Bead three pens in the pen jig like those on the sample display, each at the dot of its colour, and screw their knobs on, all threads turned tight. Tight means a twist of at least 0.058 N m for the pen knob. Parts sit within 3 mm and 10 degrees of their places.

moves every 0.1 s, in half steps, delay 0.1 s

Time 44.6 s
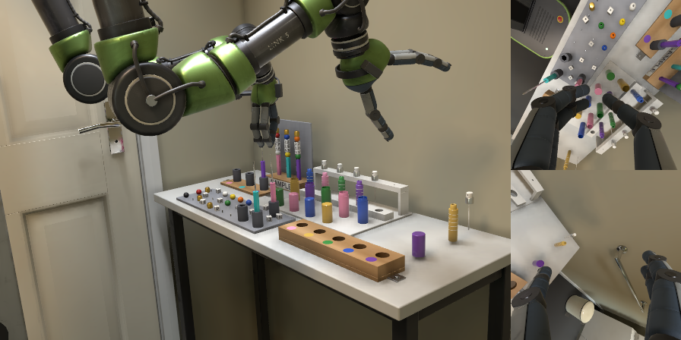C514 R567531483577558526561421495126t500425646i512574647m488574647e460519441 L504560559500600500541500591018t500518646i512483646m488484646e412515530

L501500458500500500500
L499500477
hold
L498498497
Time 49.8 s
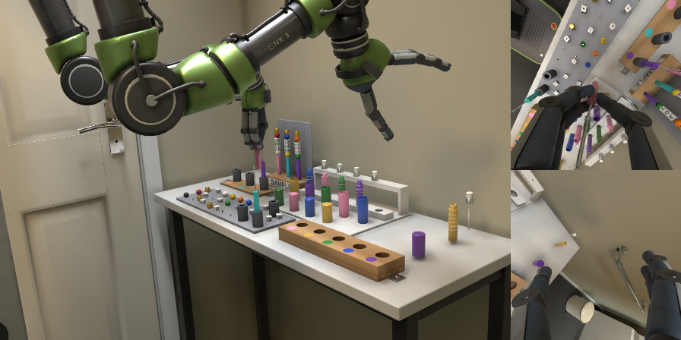C514 R567531483577558526561421495126t500425646i512574647m488574647e460519441 L497564582500600499542501591000t500508645i512490646m488492646e408516536

L457498638
L458498640
L456498641
L455500639
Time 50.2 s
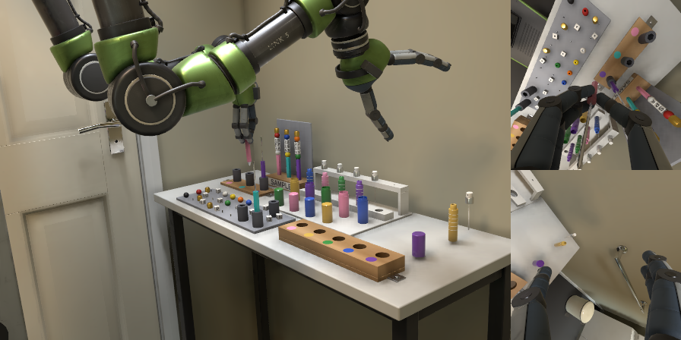C514 R567531483577558526561421495126t500425646i512574647m488574647e460519441 L489564608500600499542501591000t500507645i512490646m488492646e410514545

L457502638
L460514632
L462526621
L472538588
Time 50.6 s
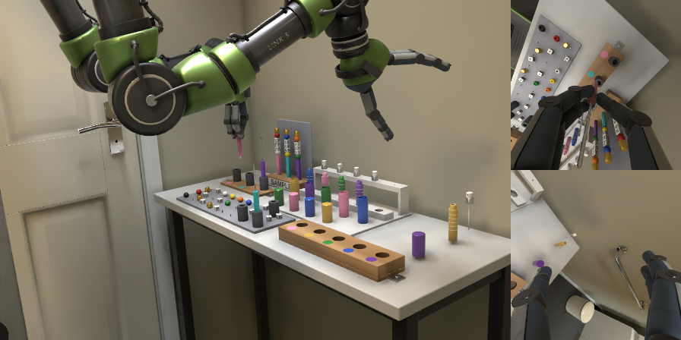C514 R567531483577558526561421495126t500425646i512574647m488574647e460519441 L482565630500600499542501591000t500507645i512490646m488492646e413510556

L480540554
L489532524
L497518509
hold
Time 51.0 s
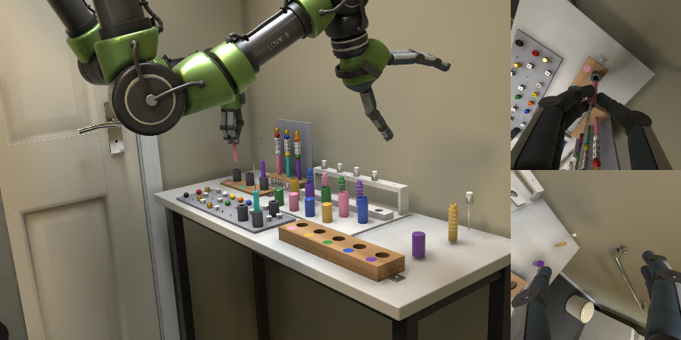C514 R567531483577558526561421495126t500425646i512574647m488574647e460519441 L479572640500600499542501591000t500507645i512490646m488492646e414508560

L499502498
hold
hold
L497498499
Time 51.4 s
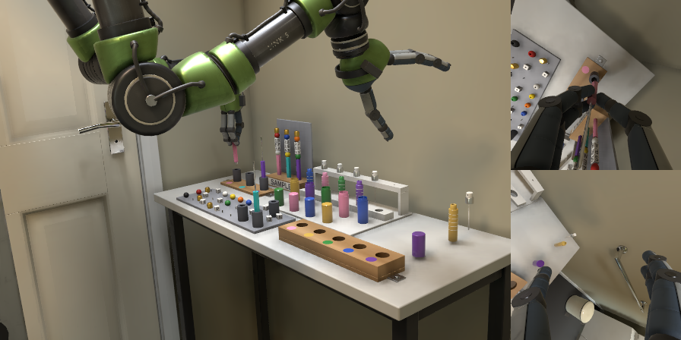C514 R567531483577558526561421495126t500425646i512574647m488574647e460519441 L480572640500600500542500591000t500507645i512490646m488492646e414508560

Li500507497m500506498
L500504500498500501500
L500512500496500505500
L503524501494500506500
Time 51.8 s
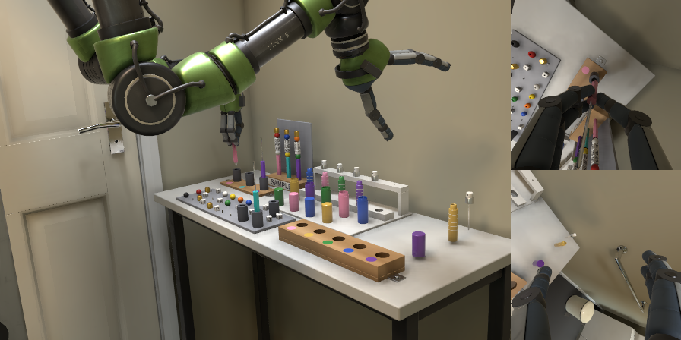C514 R567531483577558526561421495126t500425646i512574647m488574647e460519441 L480573640499600499542501591000t500507645i512490646m488492647e414507561

L501532502493500507500
L500538500
L499540498
L498536497
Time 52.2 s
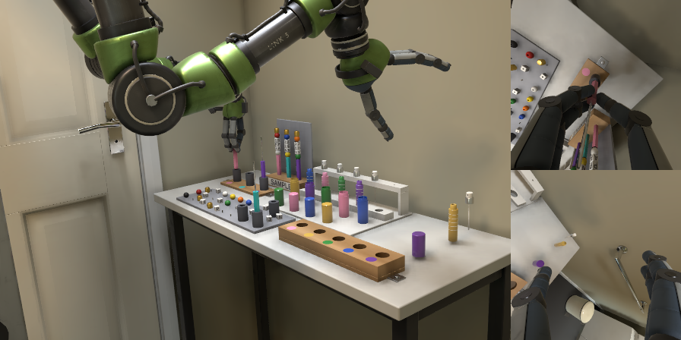C514 R567531483577558526561421495126t500425646i512574647m488574647e460519441 L480579640496600496542506591000t500507645i512490646m488492647e417505564

L499532498
L497522499
L497514499
hold
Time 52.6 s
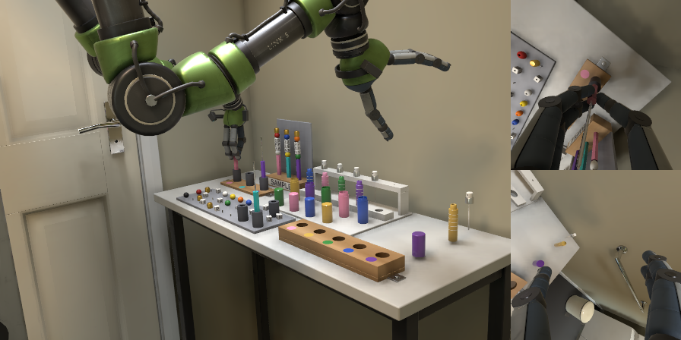C514 R567531483577558526561421495126t500425646i512574647m488574647e460519441 L480584640496600496542506591000t500507645i512490646m488492647e418504565

L499502498
hold
hold
hold
hold
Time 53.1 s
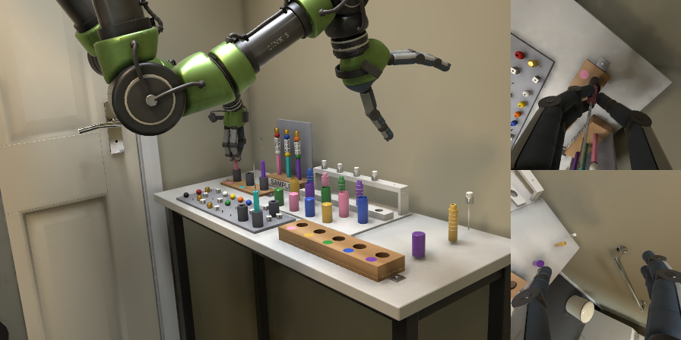C514 R567531483577558526561421495126t500425646i512574647m488574647e460519441 L480584640496600496542506591000t500507645i512490646m488492647e418504565

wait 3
Lt500496498i500504499m500503499
Lt500499500i500501500m500501500
Lt500502500i500498500m500498500
Lt500503500i500497500m500497500
Lt500504500i500496500m500496500
Lt500508500i500493500m500492500
Li500493500
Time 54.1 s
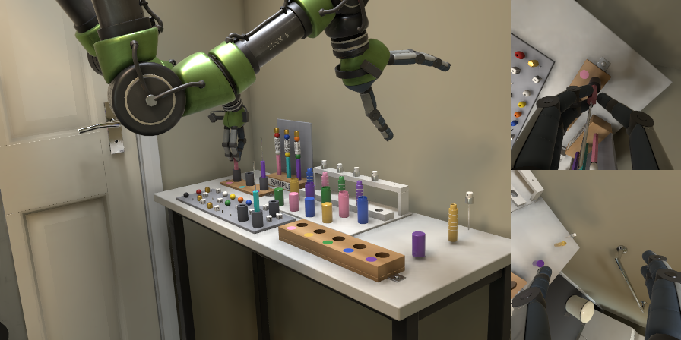C514 R567531483577558526561421495126t500425646i512574647m488574647e460519441 L480584640496600496542506591007t500511646i512486647m488488647e418504565

Li500496500m500496500
Li500501500
Li500502500
L498486497
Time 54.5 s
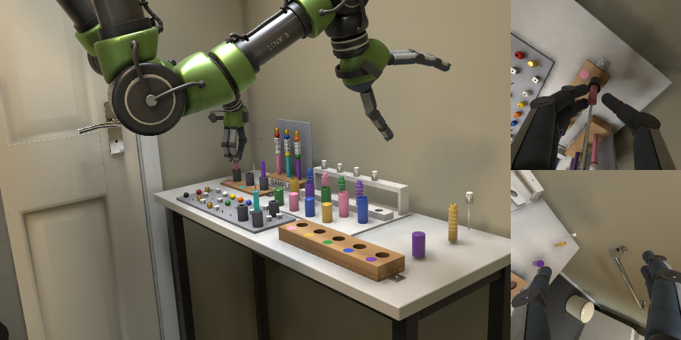C514 R567531483577558526561421495126t500425646i512574647m488574647e460519441 L480584640496600496542506591018t500517645i512482647m488483647e418504565

L498466497
L499436498
L499404498
L501388483
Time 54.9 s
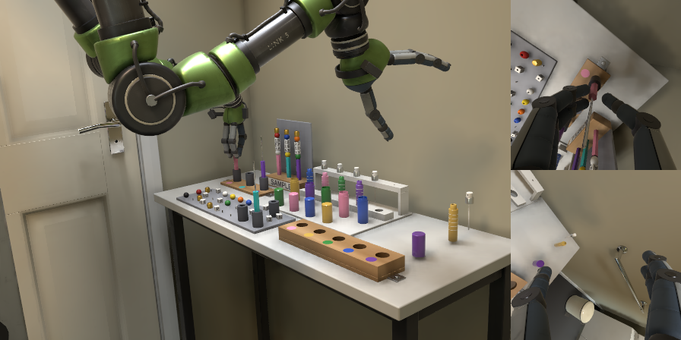C514 R567531483577558526561421495126t500425646i512574647m488574647e460519441 L480578640496600496542505591017t500517645i512483646m488483647e417505563

L503392457
L509418422
L514450390500500500500
L517478369
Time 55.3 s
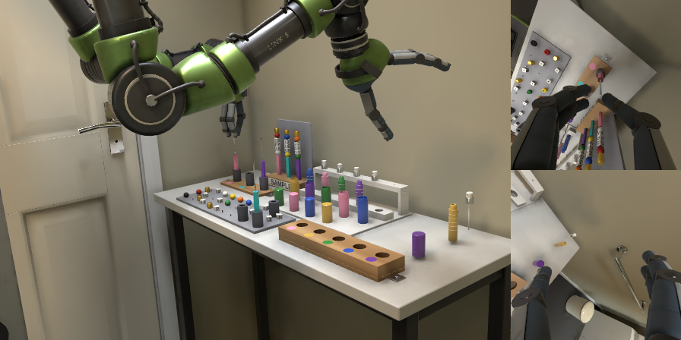C514 R567531483577558526561421495126t500425646i512574647m488574647e460519441 L481563635496600496542505591017t500517645i512483646m488483647e415508559

L519492358502500499500
L520496355
L520498355502500499500
L518498356
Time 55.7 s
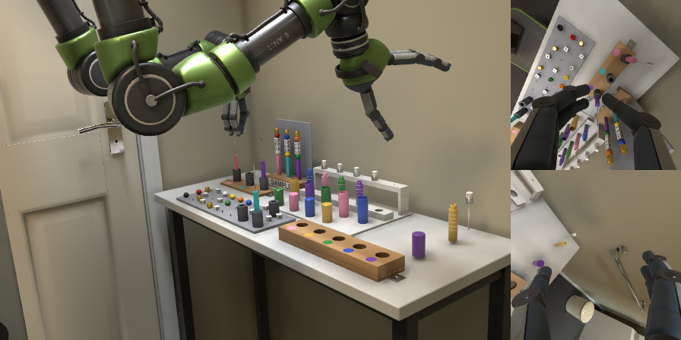C514 R567531483577558526561421495126t500425646i512574647m488574647e460519441 L484560610497600497542504591017t500517645i512483646m488483647e408514544

L518498356501500497500
L518498356
L517498355501498497500
L518498356
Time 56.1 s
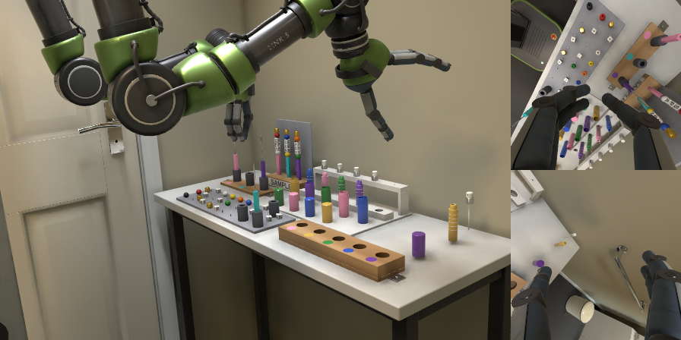C514 R567531483577558526561421495126t500425646i512574647m488574647e460519441 L488560587498600499542502591017t500517645i512483646m488483647e403517535

L518498356501500497500
L518498356502500499500
L518498356
L519500358
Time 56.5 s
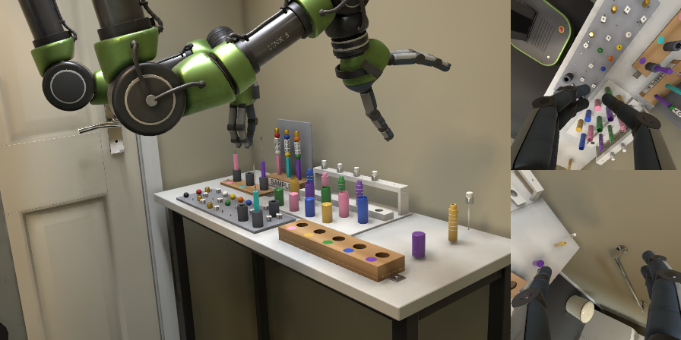C514 R567531483577558526561421495126t500425646i512574647m488574647e460519441 L491560564499600500542501591017t500517645i512483646m488483647e401518530

L519500361499500498500
L516500379
L511498407
L505498439499500498500
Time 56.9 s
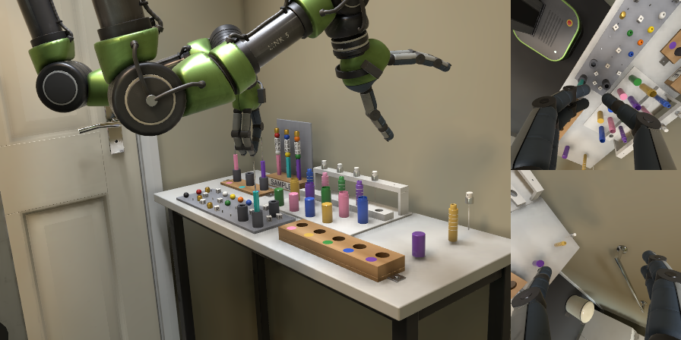C514 R567531483577558526561421495126t500425646i512574647m488574647e460519441 L494560542500600500541500591017t500517645i512483646m488483647e402518526

L503498465
L501498483
hold
hold
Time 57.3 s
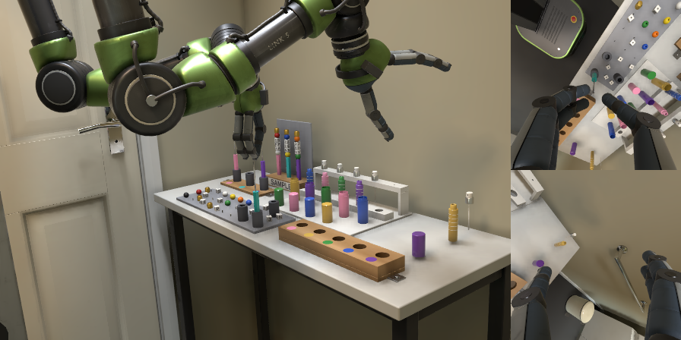C514 R567531483577558526561421495126t500425646i512574647m488574647e460518441 L495560536500600500541500591017t500517645i512483646m488483647e403517525

L497500499
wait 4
L497498502
hold
hold
hold
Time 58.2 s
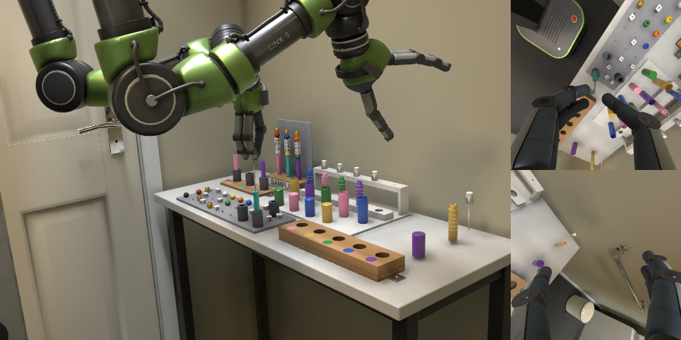C514 R567531483577558526561421495126t500425646i512574647m488574647e460519441 L495560536500600500541500591017t500517645i512483646m488483647e402517525

L497518499
L497540499
L497572499
L497590499
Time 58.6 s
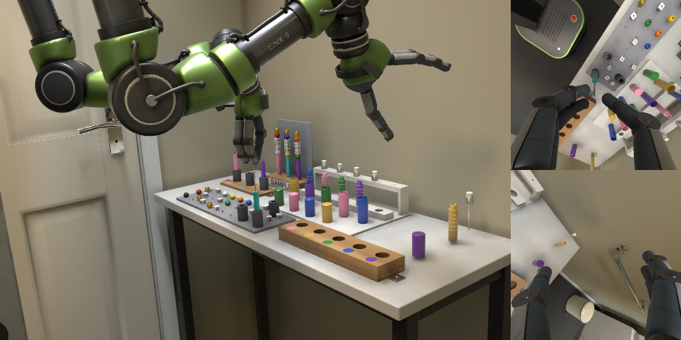C514 R567531483577558526561421495126t500425646i512574647m488574647e460519441 L495564536500600500541500591017t500517645i512483646m488483647e402517525

L496596501
L496590501
L496570501
L497550499
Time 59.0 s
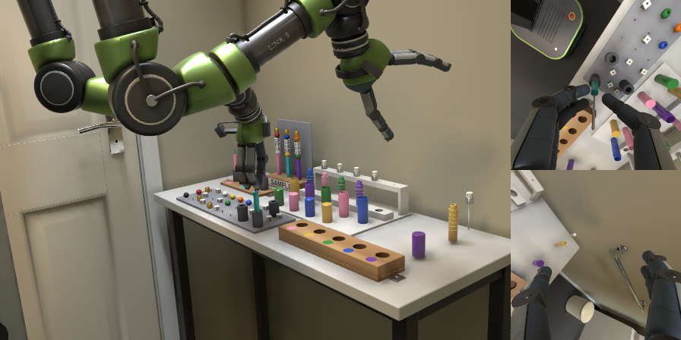C514 R567531483577558526561421495126t500425646i512574647m488574647e460519441 L495579536500600500541500591017t500517645i512483646m488483647e402518525

L498528501
L498514501
L498506501
hold
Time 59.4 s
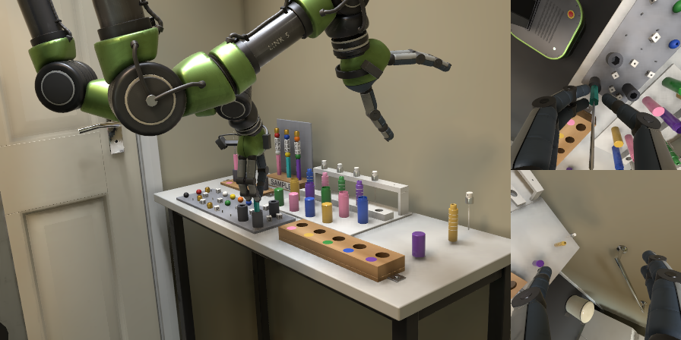C514 R567531483577558526561421495126t500425646i512574647m488574647e460518441 L495584536500600500541500591017t500517645i512483646m488483647e402518525

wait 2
Lt500496500i500504500m500505500
Lt500495500i500505500m500506500
L497498499t500495500
Lt500495500i500505500m500506500
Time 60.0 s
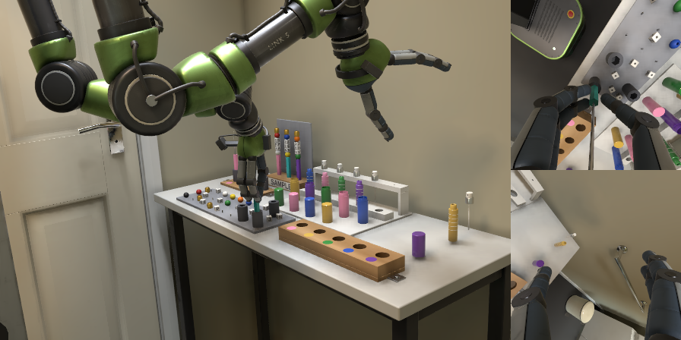C514 R567531483577558526561421495126t500425646i512574647m488574647e460519441 L495584536500600500541500591012t500515646i512486647m488486647e402518525

Lt500495500i500505500m500506500
Lt500495500i500505500m500506500
Lt500500499i500505500m500506499
Lt500497498i500502499m500503498
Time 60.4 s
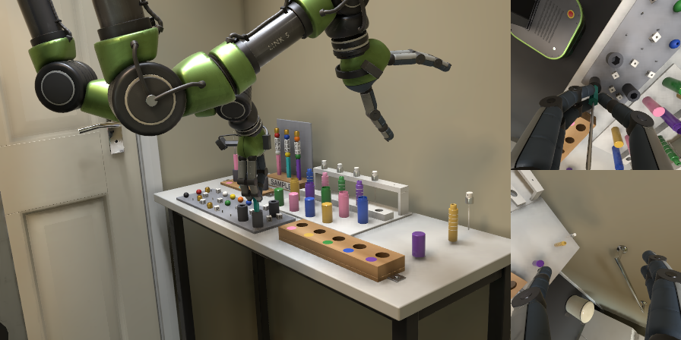C514 R567531483577558526561421495126t500425646i512574647m488574647e460518441 L495584536500600500542500591002t500510646i512491647m488492648e402518525

Lt500493497i500504498m500505497
Lt500489496i500505497m500506497
hold
Lm500507497
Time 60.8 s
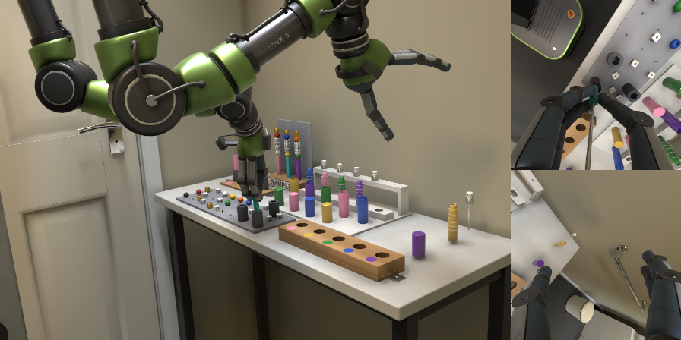C514 R567531483577558526561421495126t500425646i512574647m488574647e460519441 L495584536500600500541500591000t500509645i512492647m488492647e402518525

L498496501t500492497
L497484499i500506497
L497464499
L497434499
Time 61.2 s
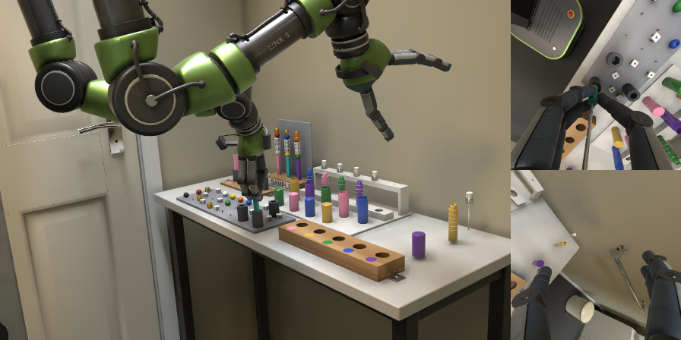C514 R567531483577558526561421495126t500425646i512574647m488574647e460519441 L495584536500600500541500591000t500509645i512491646m488492647e402518525

L498410504
L495404529
L493414559
L492442596
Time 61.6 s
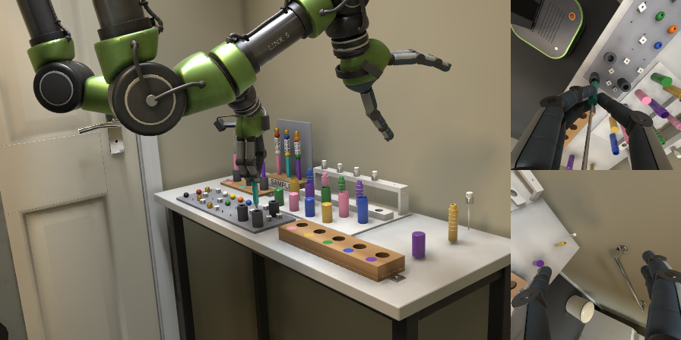C514 R567531483577558526561421495126t500425646i512574647m488574647e460518441 L495570538500600500542500591000t500509645i512492646m488492647e401518526

L490468624
L489486639
L489494644
L489498644
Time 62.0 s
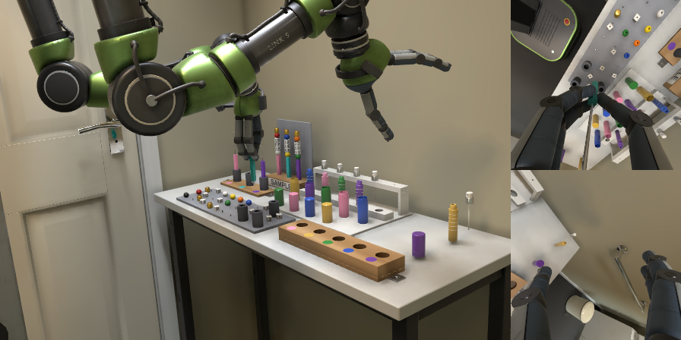C514 R567531483577558526561421495126t500425646i512574647m488574647e460519441 L494564557500600499542501591000t500509645i512492646m488492647e402518530

L488498642
L486498643
L488498642
L486500643
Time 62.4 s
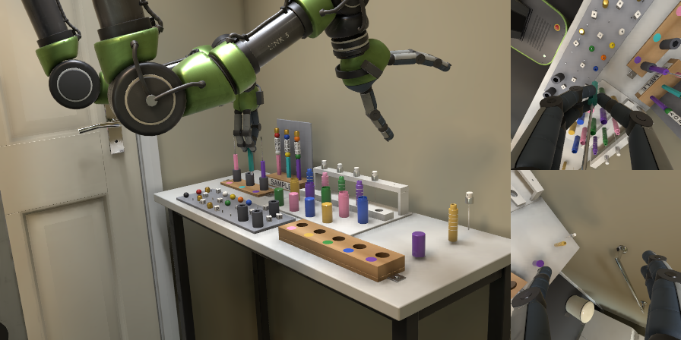C514 R567531483577558526561421495126t500425646i512574647m488574647e460519441 L492564581500600499542501591000t500509645i512492646m488492647e405516535

L489498644
L487498645
L488502642
L489512636
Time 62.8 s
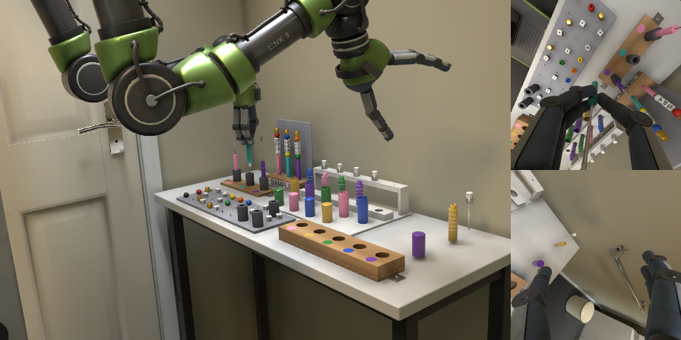C514 R567531483577558526561421495126t500425646i512574647m488574647e460519441 L491564604500600499542501591000t500509645i512491646m488492647e411514544

L490526624
L493536591
L494538557
L495530525
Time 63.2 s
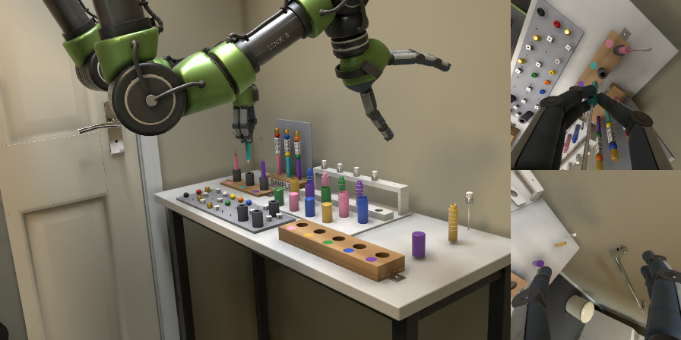C514 R567531483577558526561421495126t500425646i512574647m488574647e460519441 L490569623500600499542501591000t500509645i512491646m488492647e415510553

L497518509
L498508501
hold
hold
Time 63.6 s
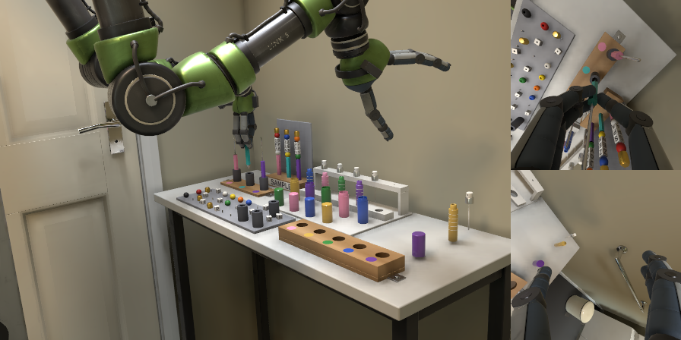C514 R567531483577558526561421495126t500425646i512574647m488574647e460519441 L489572625500600500541500591000t500509645i512491646m488492647e416509554

hold
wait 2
L499496498
hold
hold
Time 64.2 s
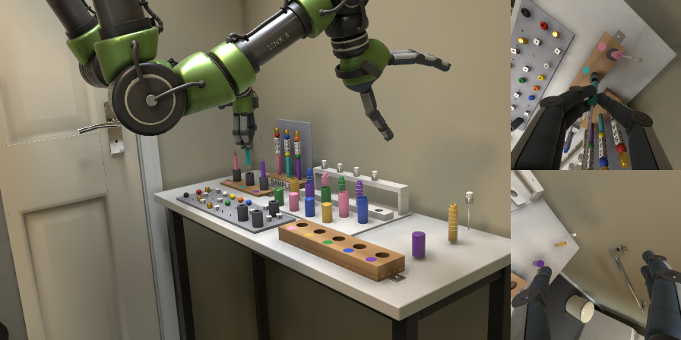C514 R567531483577558526561421495126t500425646i512574647m488574647e460519441 L489572625500600500541500591000t500509645i512491646m488492647e416509554

L499498498
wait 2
L500506500498500501500
L500514500497500502500
L501524502
L500532500496500501500
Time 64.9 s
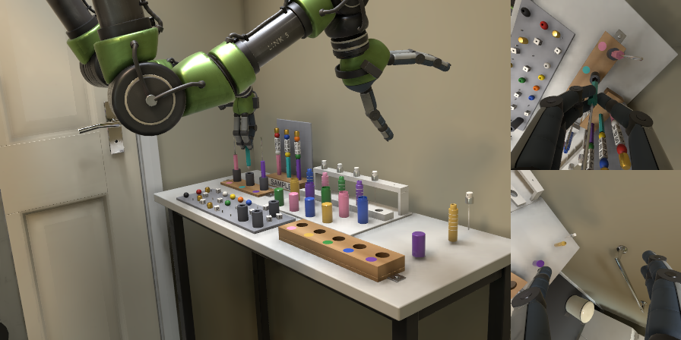C514 R567531483577558526561421495126t500425646i512574647m488574647e460519441 L490573625500600499542501591000t500509645i512491646m488492647e416509554

L500538500
L499540498
L497538499
L497534499500500500500
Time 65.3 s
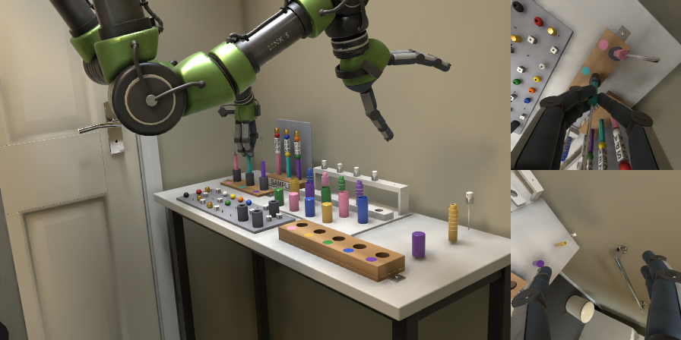C514 R567531483577558526561421495126t500425646i512574647m488574647e460519441 L490580625499600497541503591000t500509645i512492646m488492647e418508556

L497524499
L499516498
hold
hold
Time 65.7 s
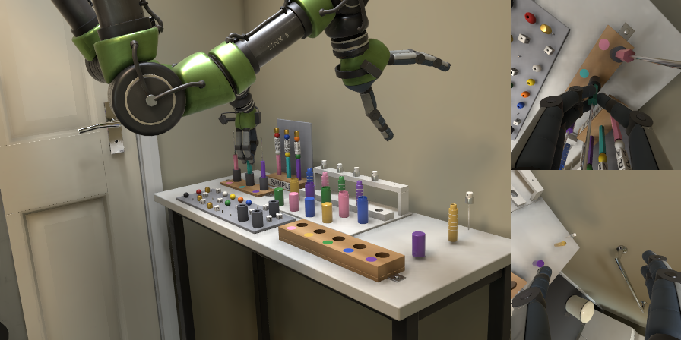C514 R567531483577558526561421495126t500425646i512574647m488574647e460519441 L490584626499600497542503591000t500509645i512492646m488492647e419507557

hold
hold
Lt500496498i500503499m500504498
Lt500501500i500501500m500501500
Lt500502500i500498500m500498500
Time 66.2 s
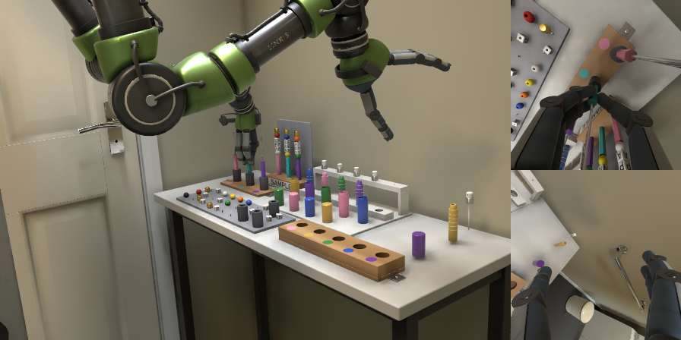C514 R567531483577558526561421495126t500425646i512574647m488574647e460519441 L490584625499600497542503591000t500509645i512491646m488492647e419507557

Lt500503500i500497500m500497500
L497498499t500503500i500496500m500496500
Lt500506500i500493500m500492500
Li500493500m500492500
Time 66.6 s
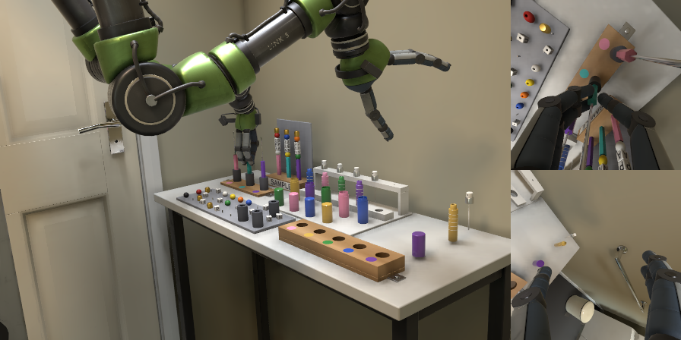C514 R567531483577558526561421495126t500425646i512574647m488574647e460519441 L490584625499600497542503591006t500512645i512489646m488490647e419507557

Li500496500m500495499
Li500499500m500499500
hold
L499488498
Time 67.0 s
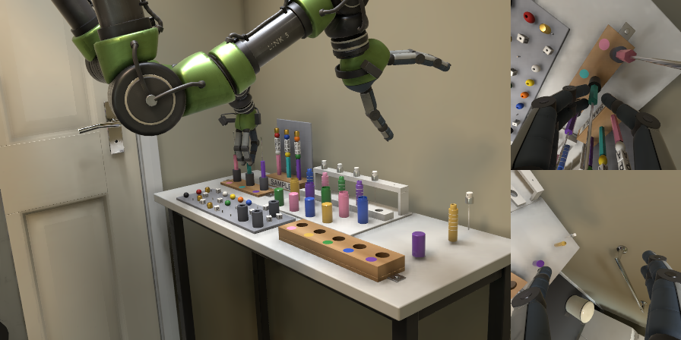C514 R567531483577558526561421495126t500425646i512574647m488574647e460519441 L490584626499600497542503591016t500517645i512483646m488483646e419507557

L499470498
L499442498
L499412498
L497390495
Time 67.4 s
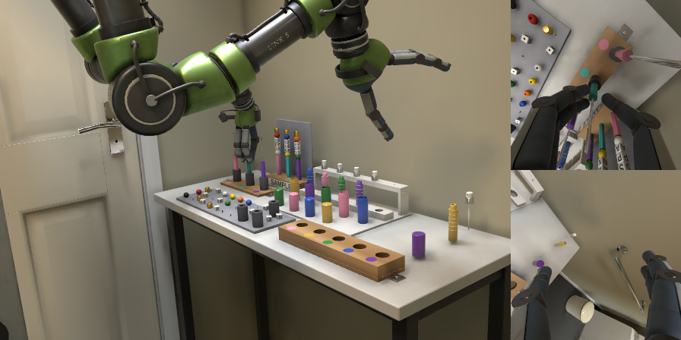C514 R567531483577558526561421495126t500425646i512574647m488574647e460519441 L490581626499600497541503591016t500517645i512484646m488484647e418508556

L493374490
L481398472
L463444443500500500500
L449506423503500501500
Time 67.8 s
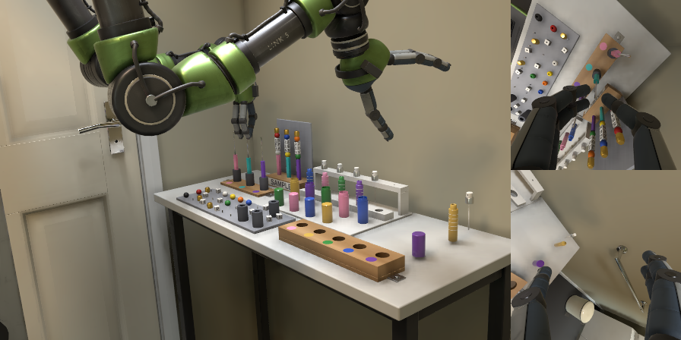C514 R567531483577558526561421495126t500425646i512574647m488574647e460519441 L489563624500600497542503591016t500517645i512484646m488484647e416509554

L446556418
L451588425504500499500
L455604431
L457608435503500498500
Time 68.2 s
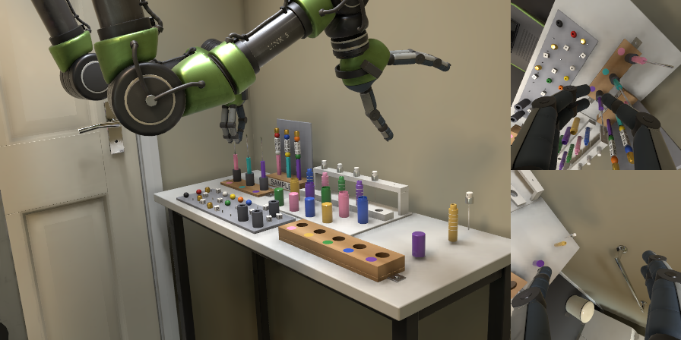C514 R567531483577558526561421495126t500425646i512574647m488574647e460519441 L481567612499600499541501591016t500517645i512484646m488484647e406515544

L459606438503500498500
L465592447
L473570458
L482544473502498499500
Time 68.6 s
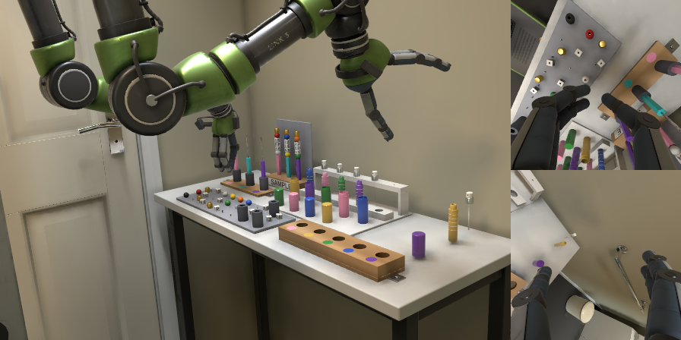C514 R567531483577558526561421495126t500425646i512574647m488574647e460519441 L475585602500600501541499591016t500517645i512484646m488484647e397518536

L489526483
L495512492
hold
hold
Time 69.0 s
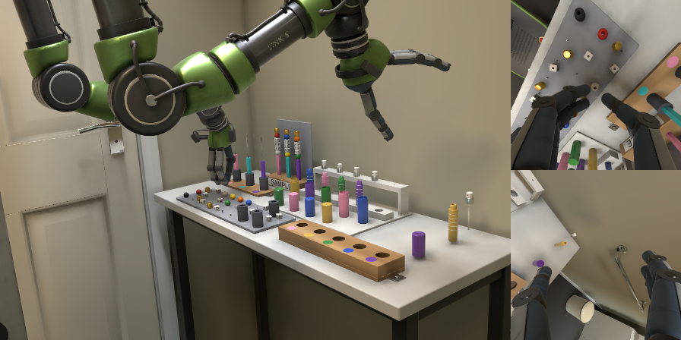C514 R567531483577558526561421495126t500425646i512574647m488574647e460519441 L473591599501600502541498591016t500517645i512484646m488484647e395518534

L497500499
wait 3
L498510501
L499522503
L499536503
